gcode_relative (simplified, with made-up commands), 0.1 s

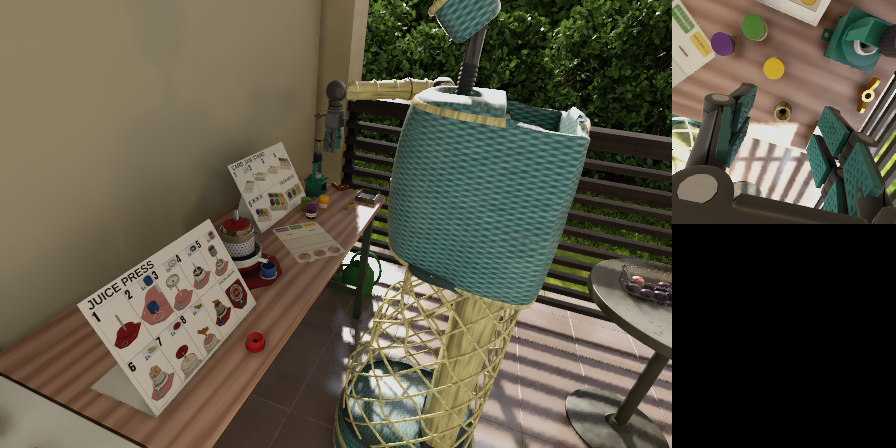R 571 -442 291, 0 1 -100, 5 -100 -1, 60. Base. Camera -11 1092 774, 29 -84 -47, -93 -37 8

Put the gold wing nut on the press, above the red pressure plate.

G91 G1 X1.5 Y-25.3 Z-8.1 A0.2 B-0.1 C-0.4 S60.1
